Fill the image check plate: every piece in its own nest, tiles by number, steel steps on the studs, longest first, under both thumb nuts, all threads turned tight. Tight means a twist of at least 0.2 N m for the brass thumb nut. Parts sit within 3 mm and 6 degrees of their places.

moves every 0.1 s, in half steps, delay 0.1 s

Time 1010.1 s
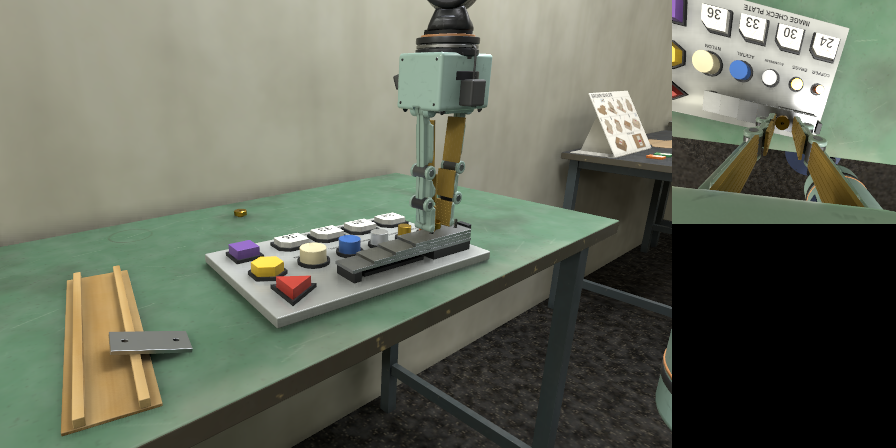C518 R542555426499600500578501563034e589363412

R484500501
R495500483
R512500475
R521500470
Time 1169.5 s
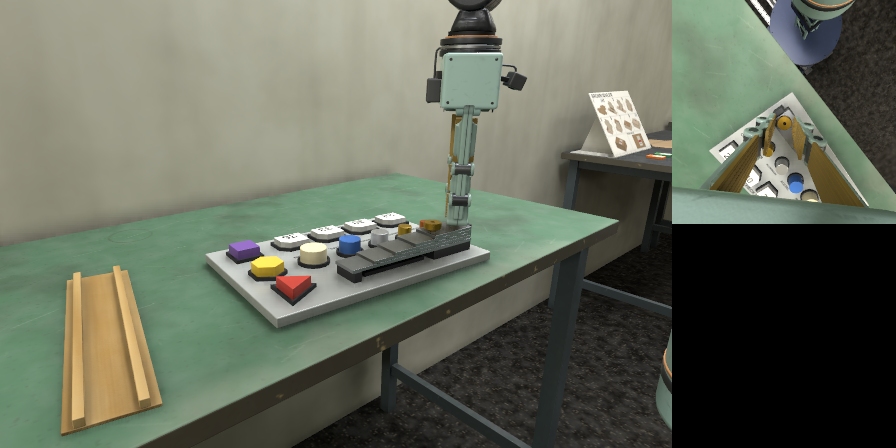C518 R553555433500600500484500401037e595361417

hold
hold
hold
R500490500500498500503
R500480498500496500500
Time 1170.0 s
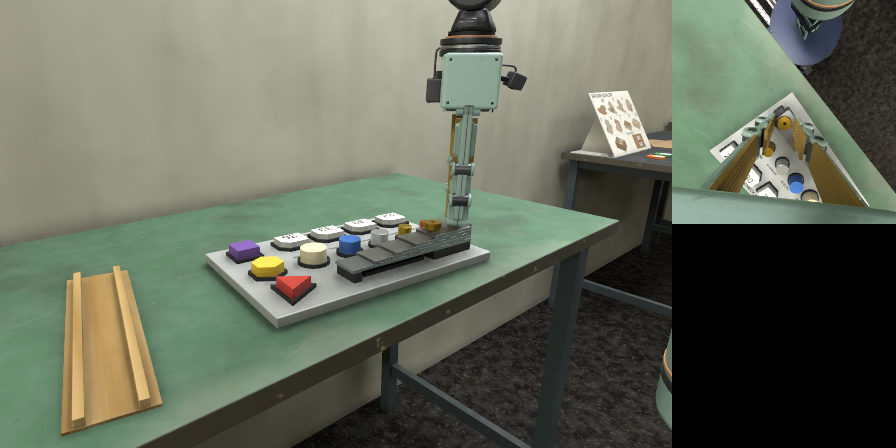C518 R553555433500600500484500401037e595361416

R497470496500488500500
R493468495500474498500
R489476494500456498500
R484488491500442500500
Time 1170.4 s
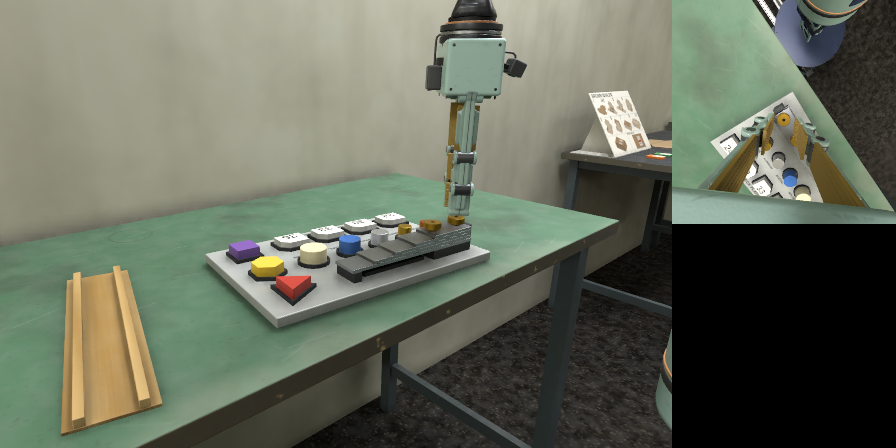C518 R552550433500600500494500400040e600358414

R481496487500432500500
R481498485500426500500
R481500487498424500500
R482500489498424500500
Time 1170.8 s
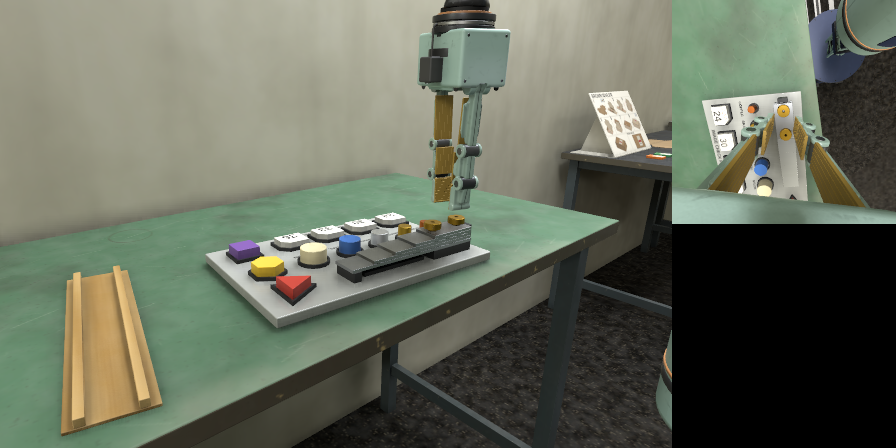C518 R549548430500600501542501409040e600358411

R481500487500424500500
R479500486500426500500
R481500487498430500500
R484502491498436500500
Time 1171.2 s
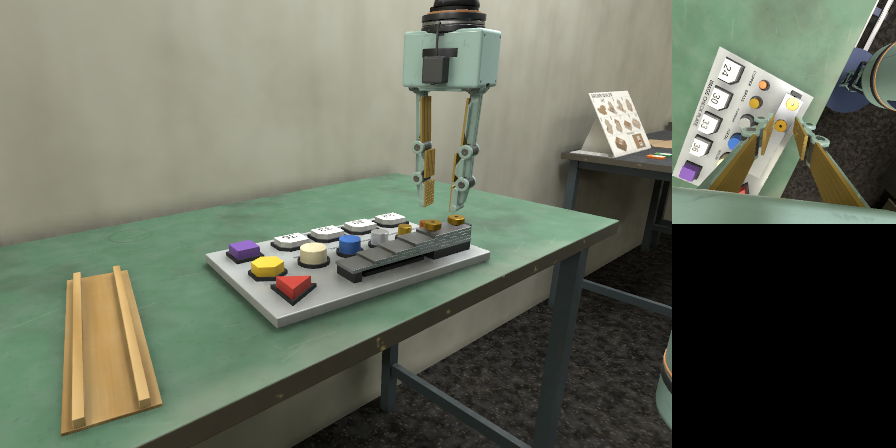C518 R545548427500600501584500446040e597359410

R488516492498454500500
R493528493500472500500
R497532496500486502500
R498530498500494502500
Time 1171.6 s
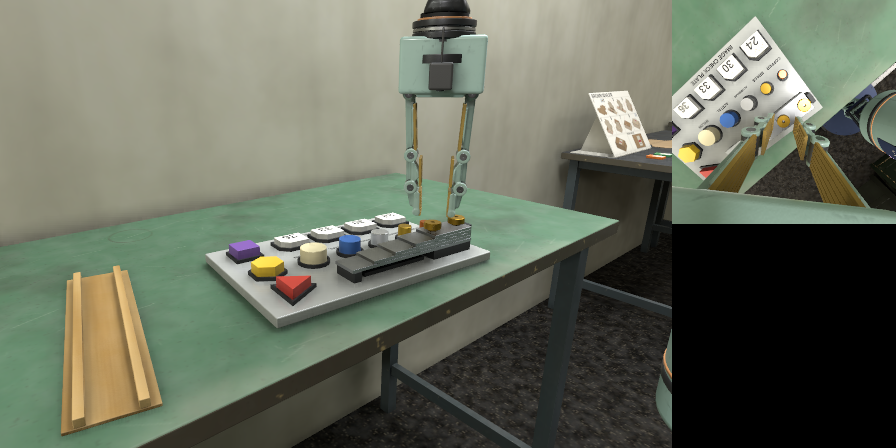C518 R542551426501600500598499480040e593361410

R500520500
R500510500
R502502500
hold
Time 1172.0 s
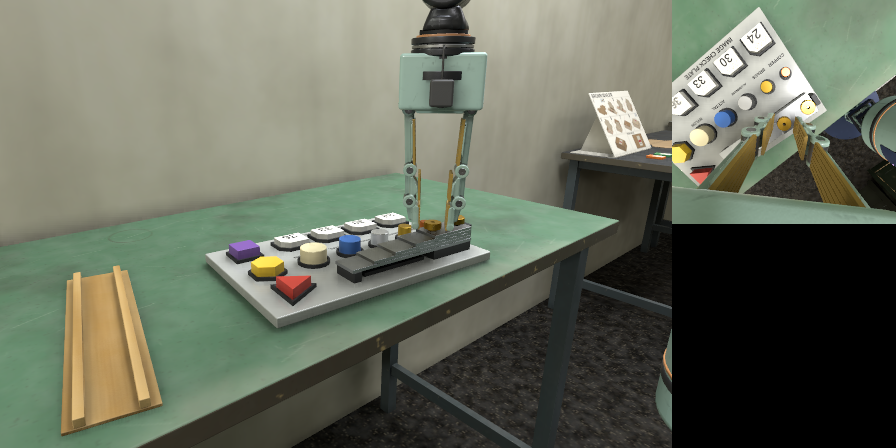C518 R542555425500600500598500483040e589364411

hold
R500500500500498500500
hold
hold
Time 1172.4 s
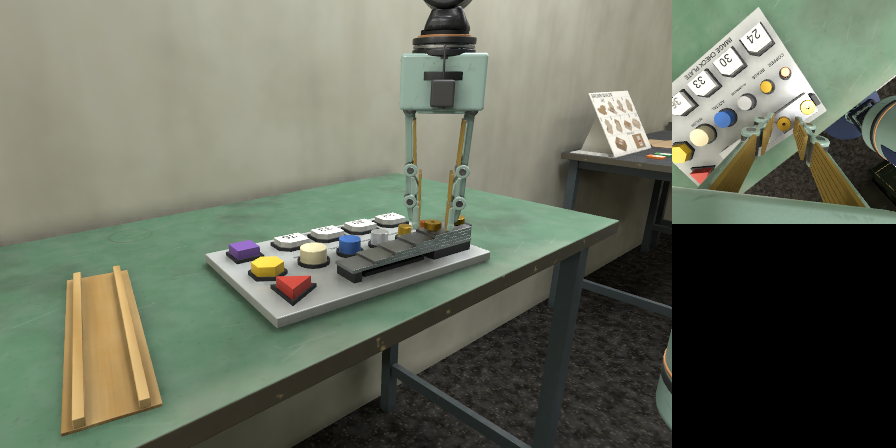C518 R542555425500600500599500483040e589364411

R500500500500500500475
hold
hold
hold
hold
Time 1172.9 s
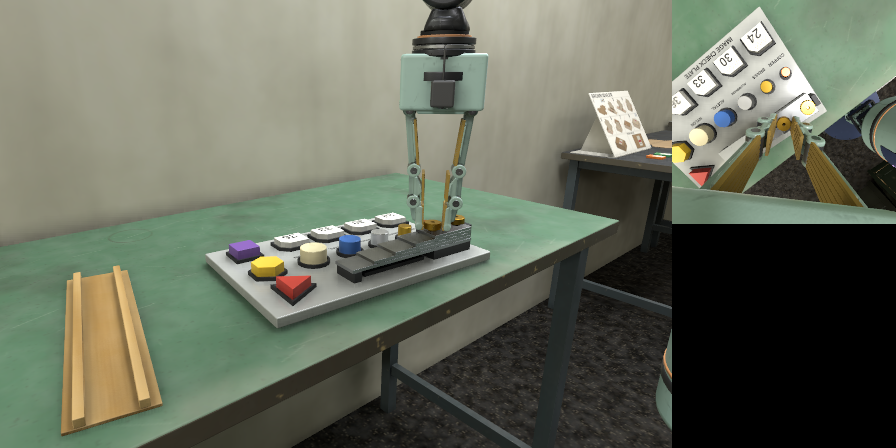C518 R542556425500600500599500483027e589364411

hold
R500500500500502500500
R500500500500512500500
R500500500500524500500
R500500500500544500500
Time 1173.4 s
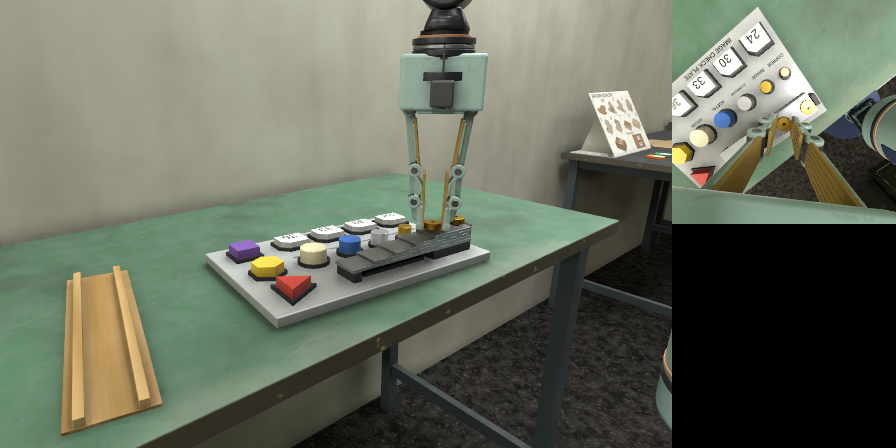C518 R542556425500600500598500480027e589364411

R498500500500562500500
R498500500500570500500
R498500500500572500500
R498500500500572500500
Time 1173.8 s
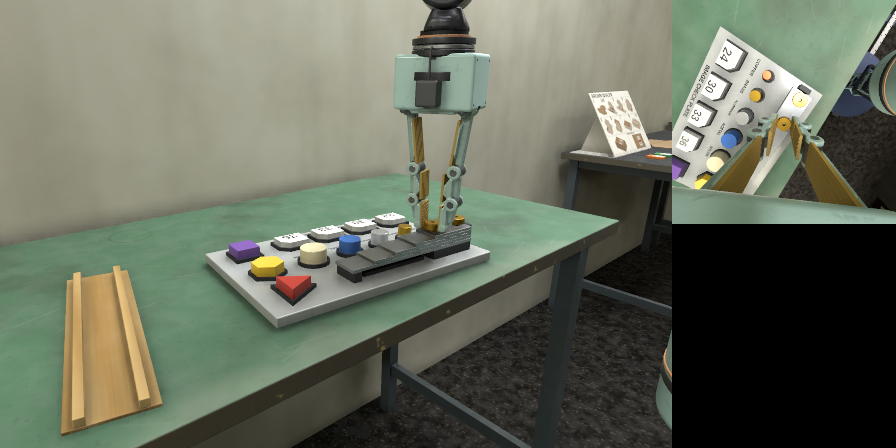C518 R542556425500600500581500442027e588364411

R498500500500568502500
R498500500500552502500
R498500500500532500500
R498500500500516500500
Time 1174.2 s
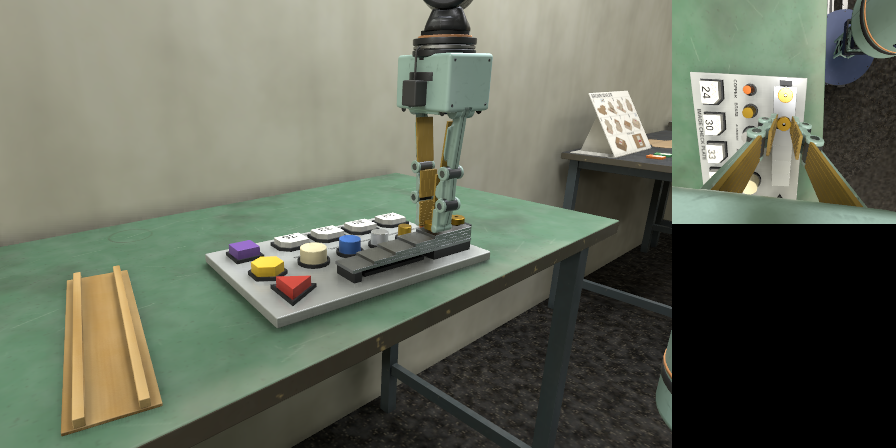C518 R542556425500600500545500411027e589364411

hold
hold
R498500500500512500500
R498500500500528500500
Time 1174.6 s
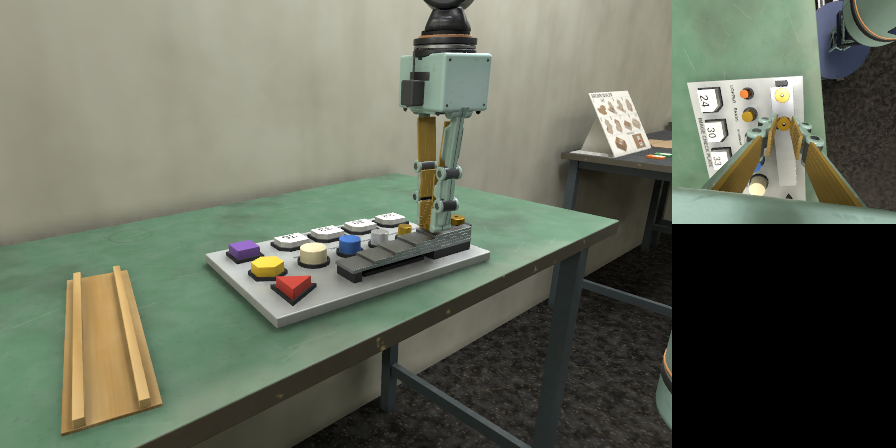C518 R542556425500600500538500408027e589364411

R498500500500534500500
R498500500500532502500
R498500500500520500500
hold
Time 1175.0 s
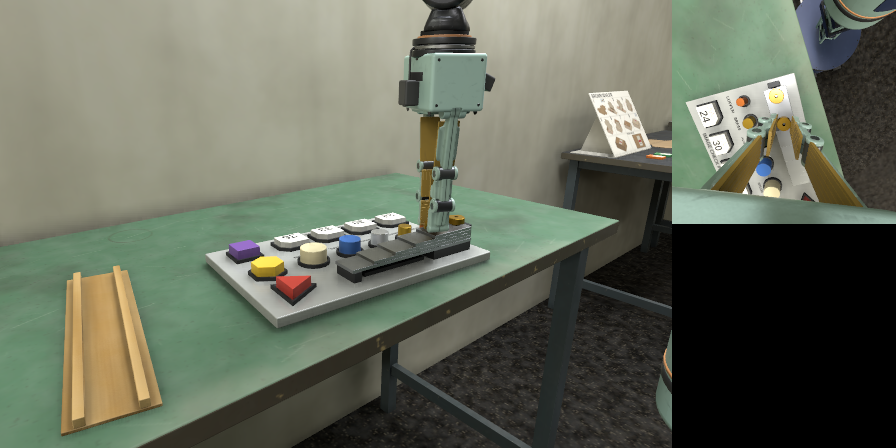C518 R542556425500600500517500401027e589364411

hold
R498500502500508502500
R498500502500516502500
R498500500500520500500
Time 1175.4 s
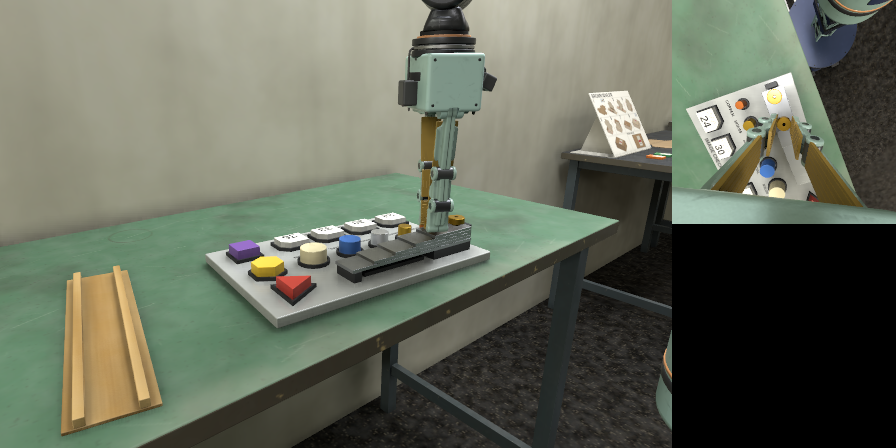C518 R542556425500600500511500401027e588364411

R498500500500520500500
R498500502500512500500
hold
hold
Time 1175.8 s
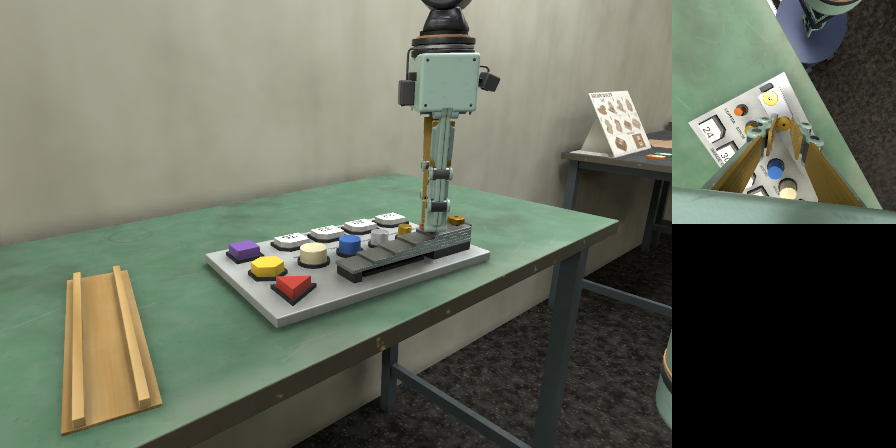C518 R542556425500600499498499400027e588364412

R500500500500500500500
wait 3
R500500500500500500510
R500500500500500500509
hold
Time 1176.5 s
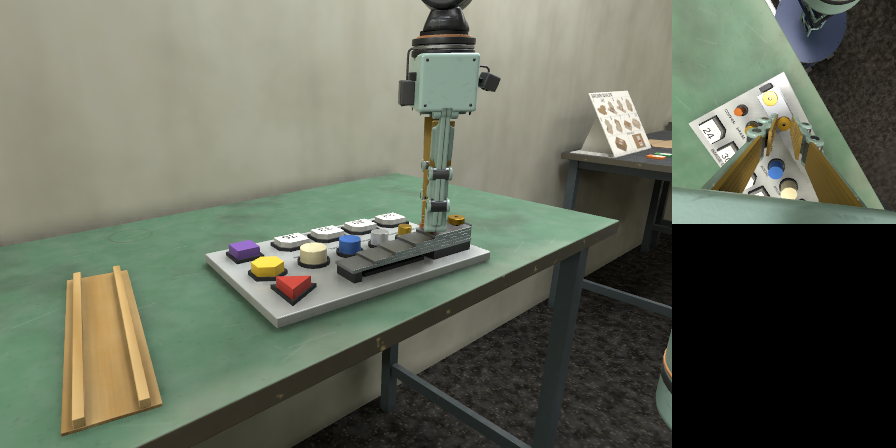C518 R542556425501600500497500400028e588364411

hold
hold
hold
R500500500500486502500
R498500502500470502500
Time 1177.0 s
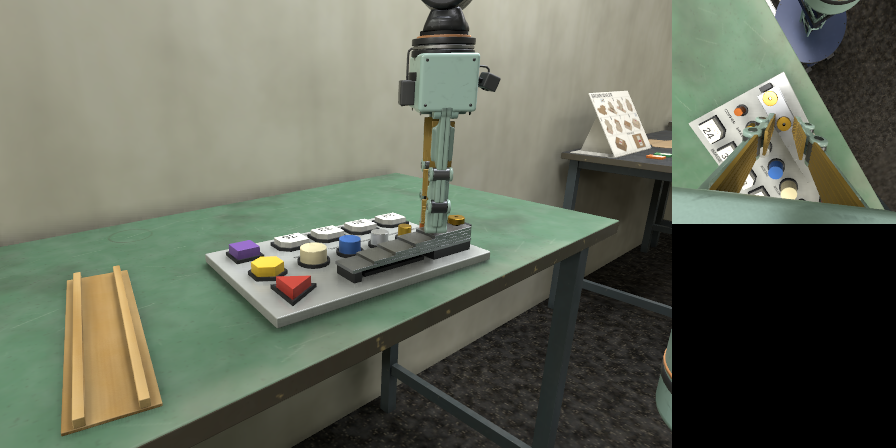C518 R542556425500600500499500400036e588364411

R498498502500450500500
R498500500500432500500
R500500500500422500500
R500500500500420500500
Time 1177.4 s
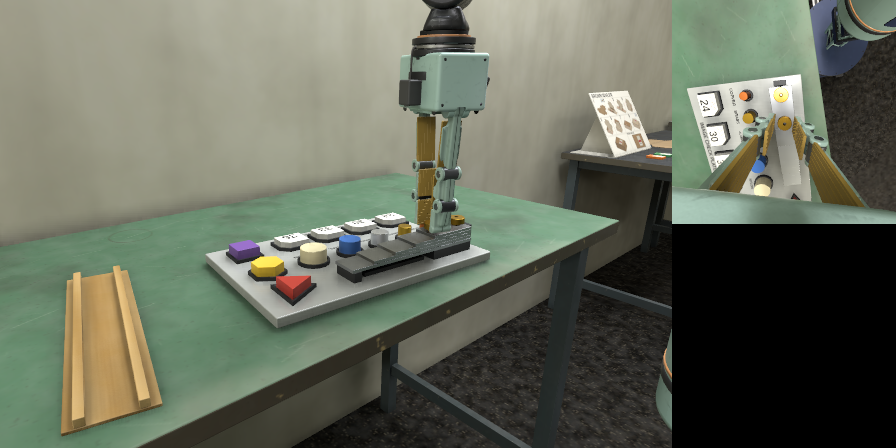C518 R542556425500600500540500408036e589364412

R500500500500420500500
R500500500500422500500
R500500500500422500500
R500500500500422500500
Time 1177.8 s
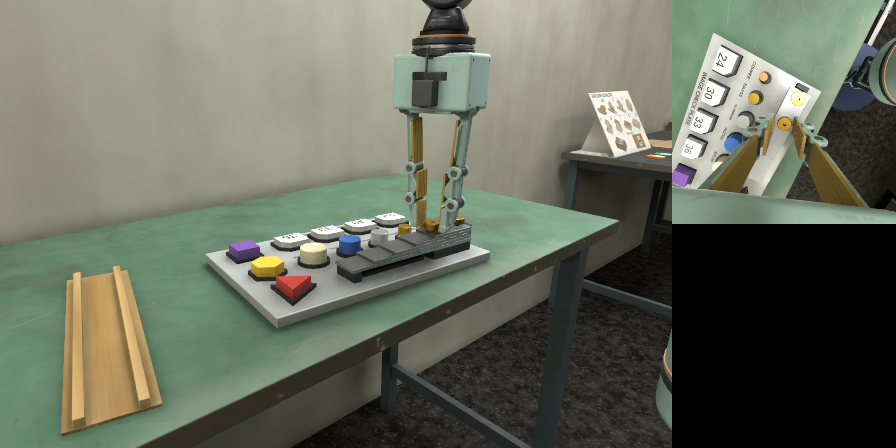C518 R542556426500600500584500446036e589364411

R500500500500420500500
R500500500500420500500
R500500500500422500500
R500500500500422500500
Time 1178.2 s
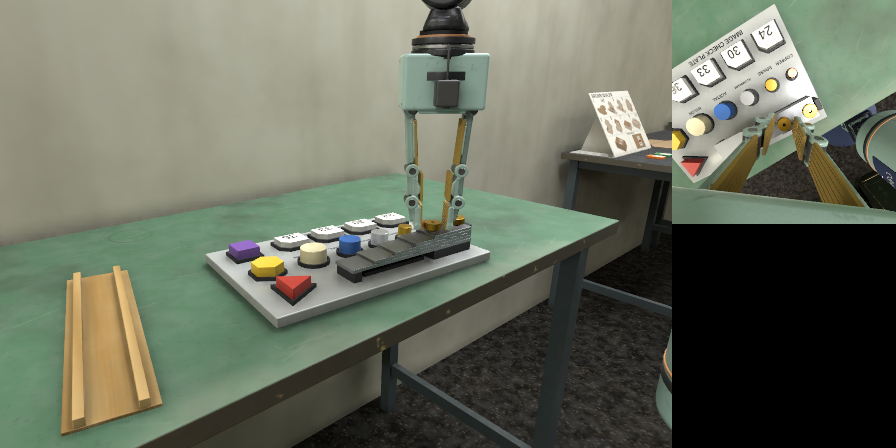C518 R542556425500600500600500504036e589364411

R500500500500422500500
R500500500500420500500
R500500500500420500500
R500500500500422500500
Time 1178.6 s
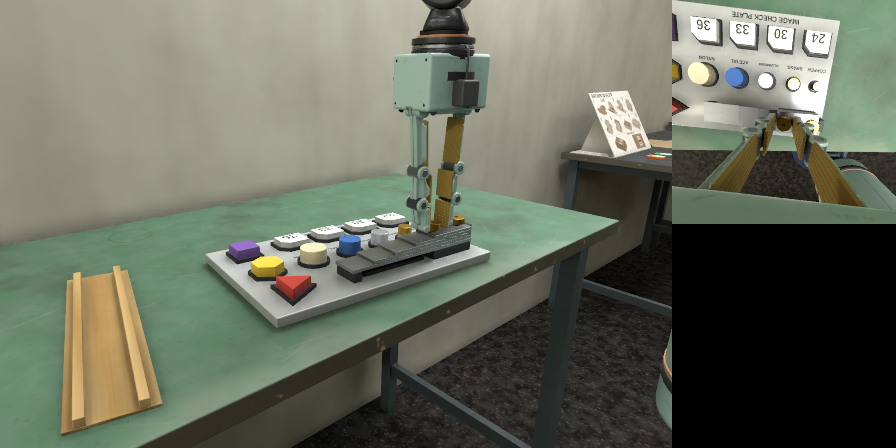C518 R542556425500600500581500559036e589364411

R500500500500422500500
R500500500500422500500
R500500500500422500500
R500500500500422500500
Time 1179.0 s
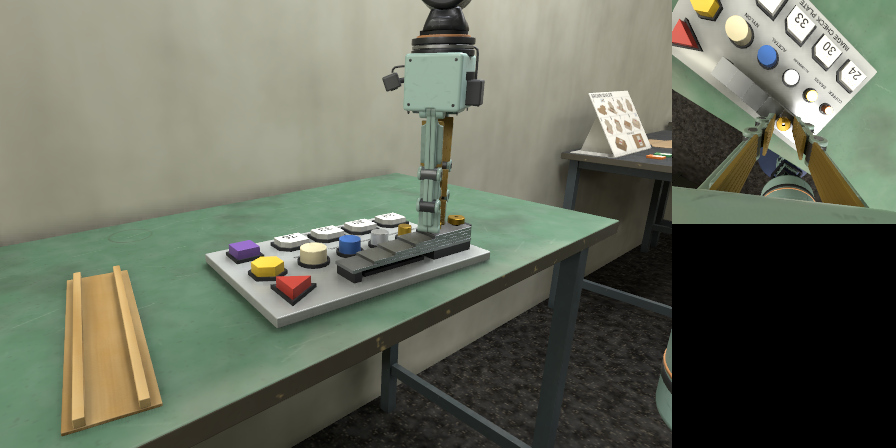C518 R542556425500600500534500594036e589364411

R500500500500422500500
R500500500500420500500
R500500500500420500500
R500500500500422500500
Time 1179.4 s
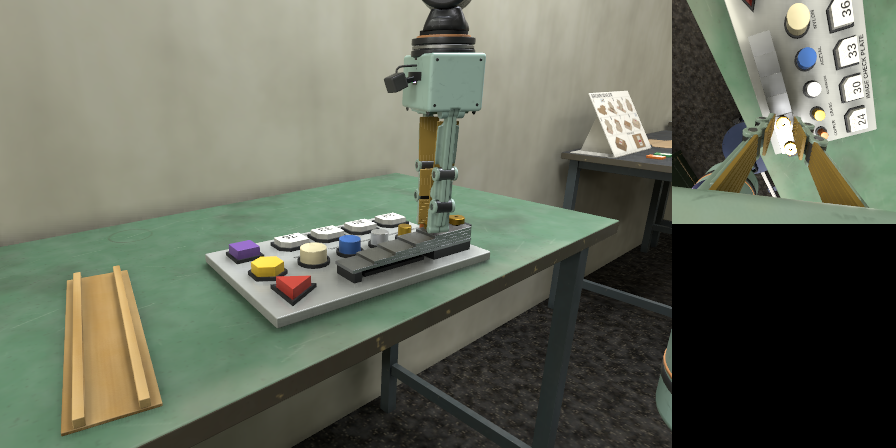C518 R542556425500600500475500597036e588364411

R500500500500422500500
R500500500500422500500
R500500500500420500500
R500500500500420500500
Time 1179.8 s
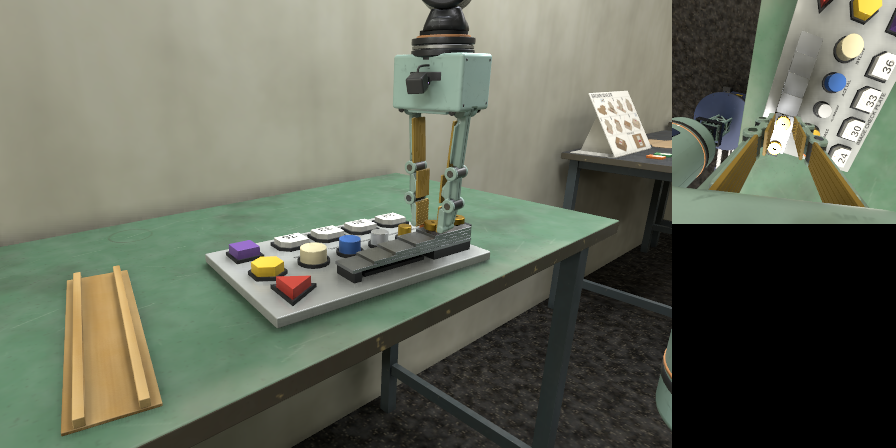C518 R542556425500600500425500566036e588364411

R500500500500422500500
R500500500500422500500
R500500500500422500500
R500500500500420500500
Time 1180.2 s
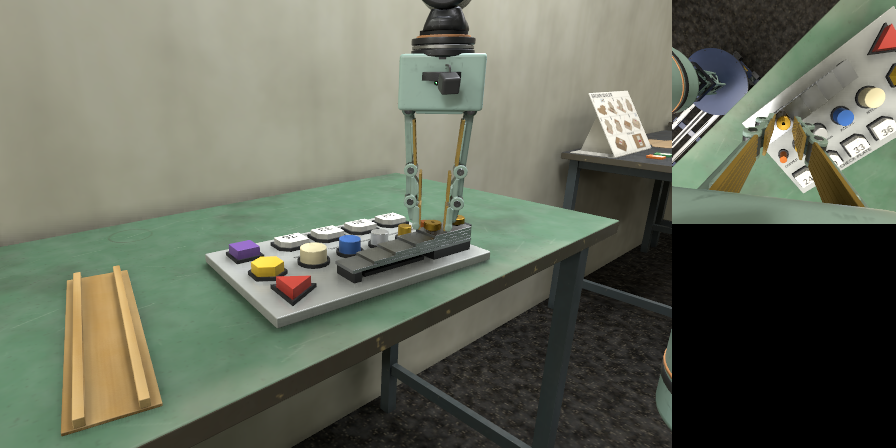C518 R542556425500600500401500512036e588364411

R500500500500422500500
R500500500500426500500
R500500500500442500500
R500500500500462500500
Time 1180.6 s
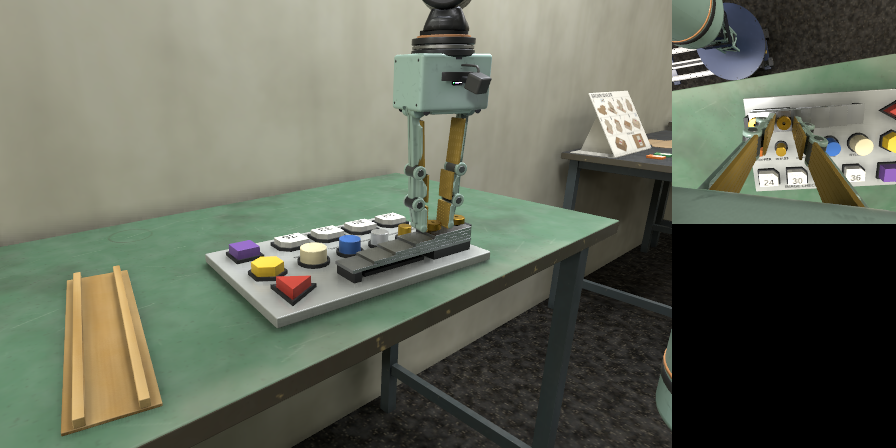C518 R542556425500600500410500457036e588364411

R500500500500482500500
hold
hold
R500500500500500500478
hold
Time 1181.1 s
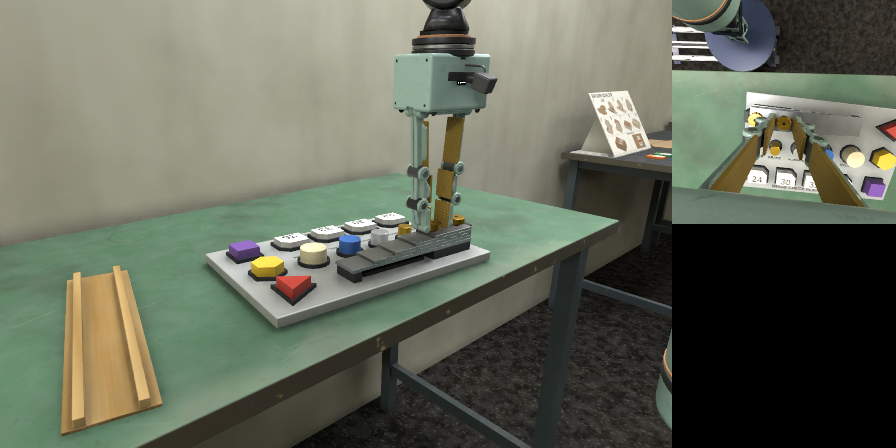C518 R542556425500600500416500446036e588364411

hold
hold
R500500500498504500500
R500500500498514500500
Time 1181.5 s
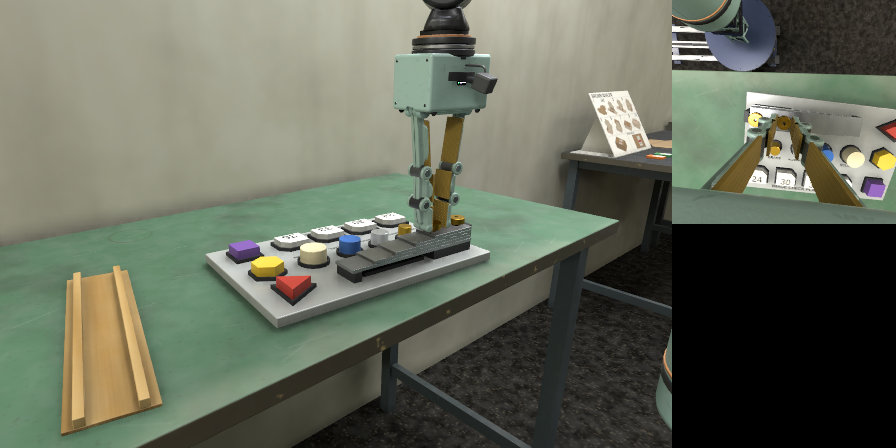C518 R542556425500600500416500446027e588364411

R500500500500528500500
R500500500502548500500
R500500500502566500500
R500500500498576500500
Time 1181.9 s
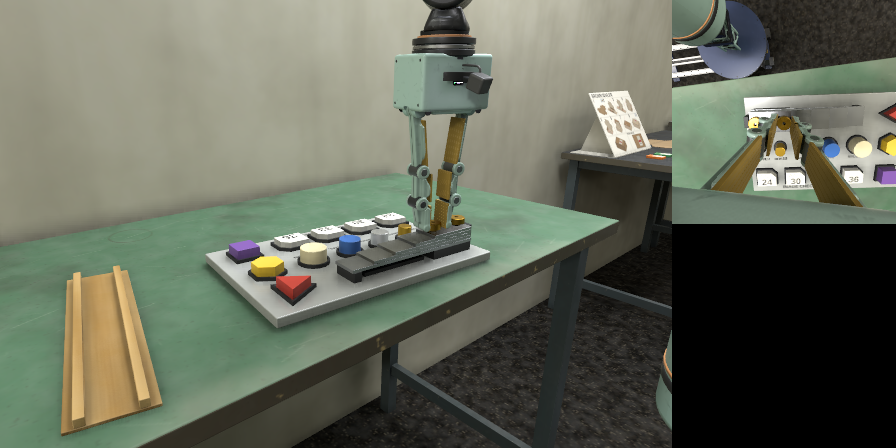C518 R542556425500600501406500465027e589364411

R500500500498580500500
R500500500500580500500
R500500500502578500500
R498500500500576500500
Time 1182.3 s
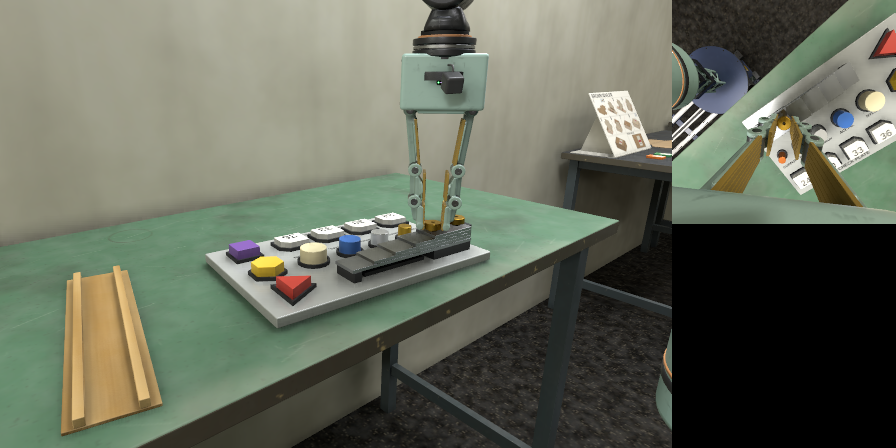C518 R542556425500600500403500523027e589364412

R498500500498578500500
R498500500500580500500
R498500500502580500500
R498500500500578500500
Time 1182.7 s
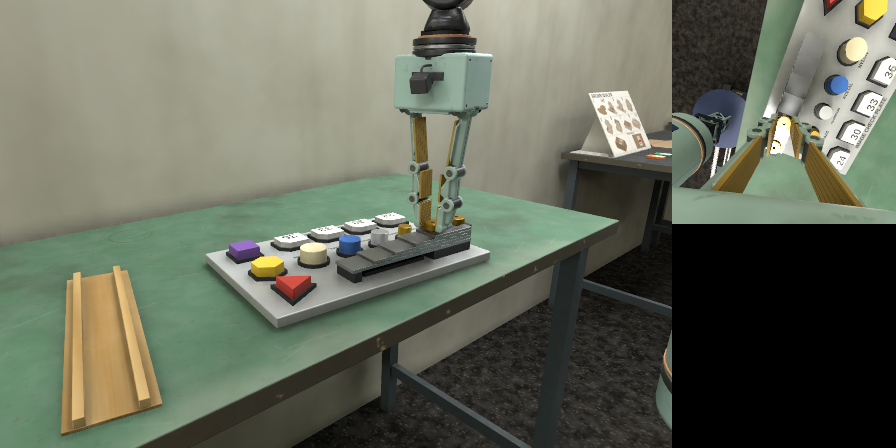C518 R542556425500600500432500573026e589364411

R498500500498578502500
R498500500500578502500
R498500500500580500500
R498500502500580500500
